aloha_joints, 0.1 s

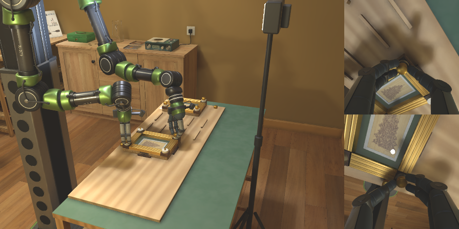R joints -13 -10 108 36 -102 87, 372 -98 887, 3 -7 -100, 38 -92 7, 17, tips 0 -19 144, 12 16 146, -12 14 146. L joints -21 15 78 19 -64 146, 562 7 887, -6 6 -100, 63 -78 -8, 17, tips 0 21 145, 12 -13 146, -12 -15 146. Torso joints 741. Camera 888 -1212 1572, -25 87 -43, 96 27 -1
[-0.365, 0.270, 1.365, 0.334, -1.110, 2.549, 0.14, 0.000, 0.021, 0.145, 0.012, -0.013, 0.146, -0.012, -0.015, 0.146, -0.231, -0.170, 1.877, 0.630, -1.773, 1.516, 0.13, 0.000, -0.019, 0.144, 0.012, 0.016, 0.146, -0.012, 0.014, 0.146, 0.741]

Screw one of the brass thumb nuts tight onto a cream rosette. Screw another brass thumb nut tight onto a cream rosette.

[-0.398, 0.246, 1.397, 0.154, -1.024, 2.879, 0.05, 0.000, 0.013, 0.143, 0.012, -0.007, 0.144, -0.012, -0.008, 0.144, -0.243, -0.128, 1.838, 0.616, -1.923, 1.320, 0.12, 0.000, -0.018, 0.144, 0.012, 0.016, 0.146, -0.012, 0.013, 0.147, 0.741]
